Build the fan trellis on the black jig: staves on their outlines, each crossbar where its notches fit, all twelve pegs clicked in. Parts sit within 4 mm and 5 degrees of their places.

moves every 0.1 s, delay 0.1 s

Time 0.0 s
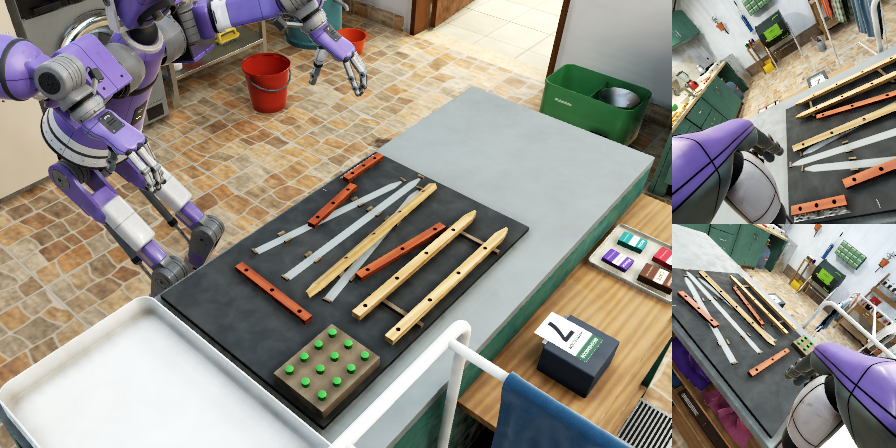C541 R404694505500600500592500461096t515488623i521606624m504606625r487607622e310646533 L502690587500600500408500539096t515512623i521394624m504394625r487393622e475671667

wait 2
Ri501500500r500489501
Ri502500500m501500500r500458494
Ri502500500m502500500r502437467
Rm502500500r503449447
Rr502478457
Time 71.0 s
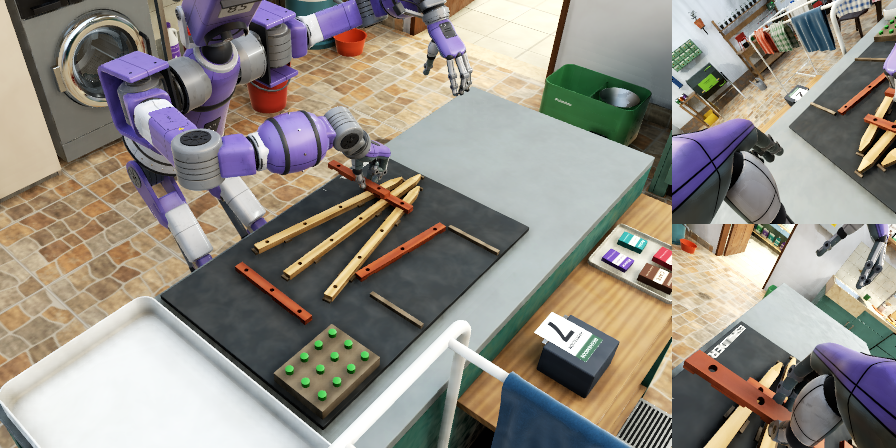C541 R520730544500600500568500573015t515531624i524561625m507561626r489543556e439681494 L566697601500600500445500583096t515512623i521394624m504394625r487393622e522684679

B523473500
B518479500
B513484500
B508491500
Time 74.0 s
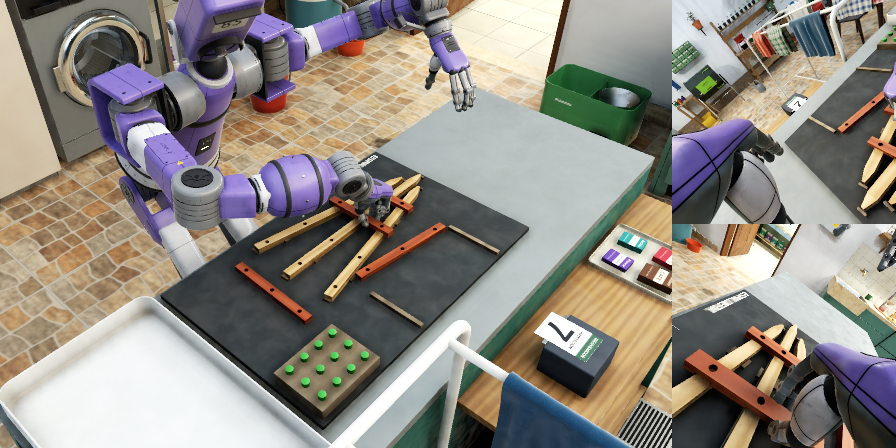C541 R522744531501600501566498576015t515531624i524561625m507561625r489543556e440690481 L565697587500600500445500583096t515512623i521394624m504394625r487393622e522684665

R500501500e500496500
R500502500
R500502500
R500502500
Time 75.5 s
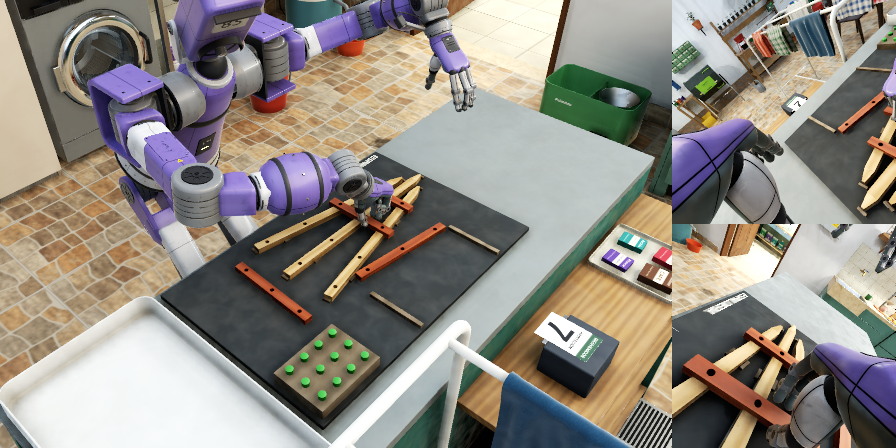C541 R522741531501600501566498575029t515524624i524568625m507569626r489542559e440688481 L565697587500600500445500583096t515512623i521394624m504394625r487393622e522684665

R500488500500511500500r500499505
R501489498500515500500r500500504
R502489496500518500500
R502489494500519500500e496477500
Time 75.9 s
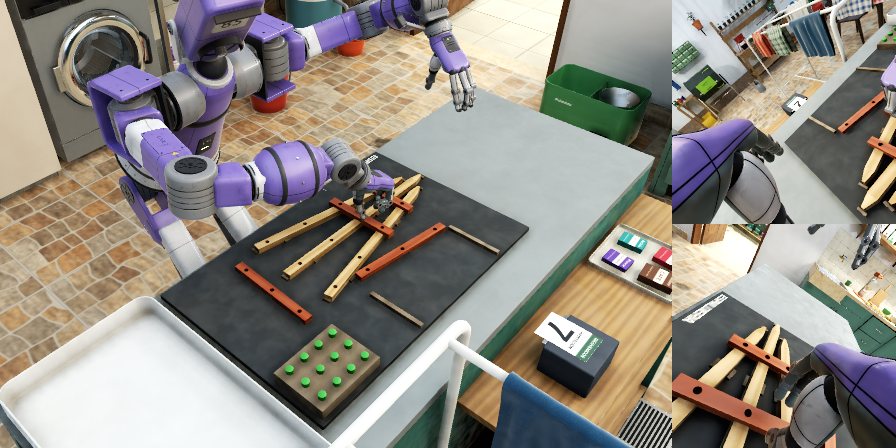C541 R523736530501600501580498560032t515523624i524570625m507570626r490540565e438681480 L565697587500600500445500583096t515512623i521394624m504394625r487393622e522684665

R503490492500519500500r500500501
R505493490500520500500
R505497489500520501500
R506497488500520500500
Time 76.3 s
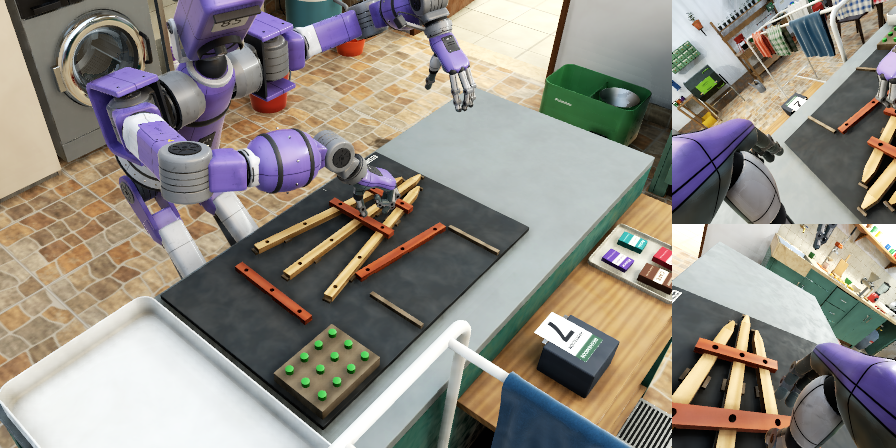C541 R524733526501600501594499534032t515523624i524570625m507570626r490540566e437674481 L565697587500600500445500583096t515512623i521394624m504394625r487393622e522684665

R506499488500520500500
R506500488500519500500
R506500487499520500500e504491505
R505500488499520500500e505490506
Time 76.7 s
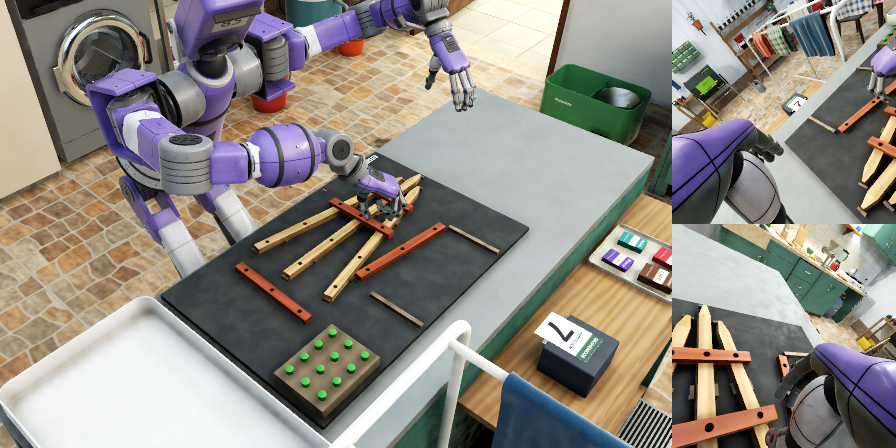C541 R527733521501600500600499506032t515523624i524570625m507570626r490540566e438670482 L565697587500600500445500583096t515512623i521394624m504394625r487393622e522684665

R505500488500520500500e506493506
R506500487500520500500
R506500487500519500500
R506500488500520500500
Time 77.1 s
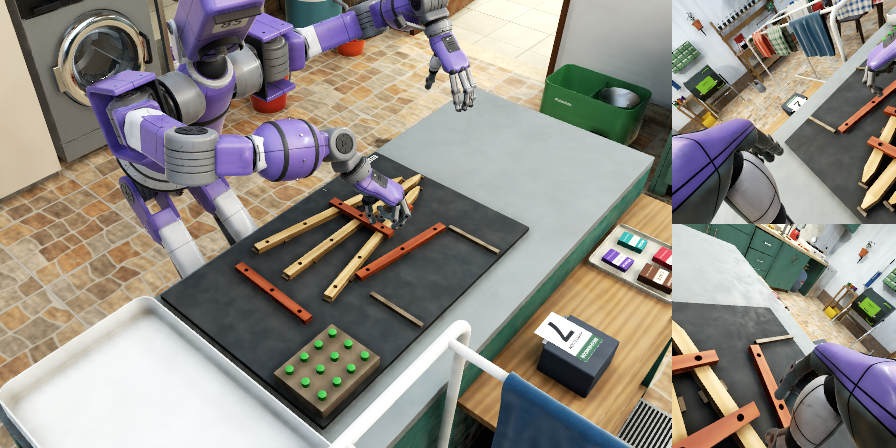C541 R529733515501600500597499477032t515523624i524570625m507570626r490540566e441668484 L565697587500600500445500583096t515512623i521394624m504394625r487393622e522684665

R506500488500519501500
R506500488500519501500
R505501488499520500500e511496510
R505504488499520500500e512497511
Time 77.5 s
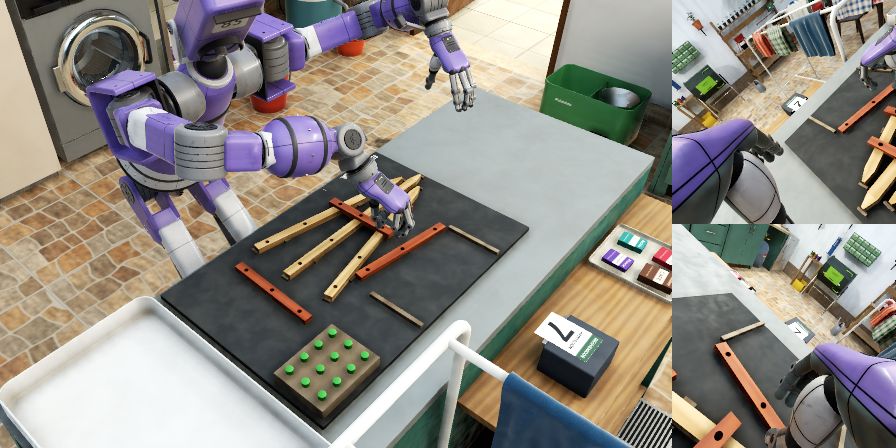C541 R532733510500600500587500450032t515523624i524570625m507570626r490540566e445668488 L565697587500600500445500583096t515512623i521394624m504394625r487393622e522684665

R505506489500520500500
R504508491500518500500
R503508494500516500500
R502510496500512500500
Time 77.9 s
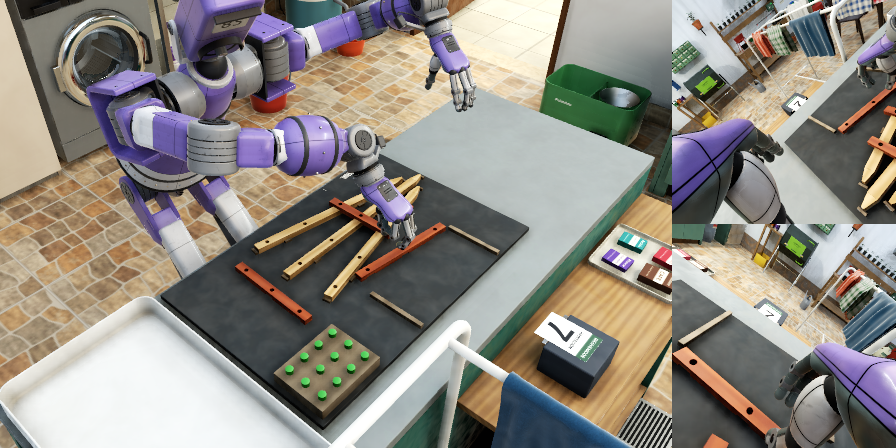C541 R534736506500600500570500429032t515523624i524570625m507570626r490540566e450669492 L565697587500600500445500583096t515512623i521394624m504394625r487393622e522684665

R501510497499508500500
R500510499499504500500
R500510500
R500507500
